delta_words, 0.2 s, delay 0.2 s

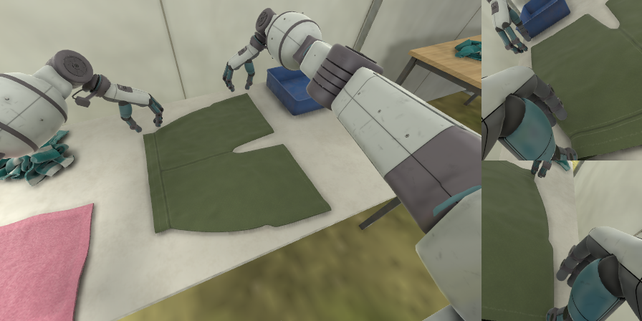R -4 475 800, 0 100 1, -99 0 -11, 46, tips 22 25 153, 30 91 155, 6 91 155. L -342 477 545, -1 100 0, -85 0 -52, 46, tips 21 -25 153, 30 -91 154, 6 -91 155. Base. Head -20 52. Camera 536, 0 78 62, 100 0 0

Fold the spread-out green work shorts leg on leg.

R right 1 down 9 near 2 open 1t500500500i500500500m500499499 L right 4 down 8 near 1 tipaway 0 open 1t500500500i500500500 B500500500
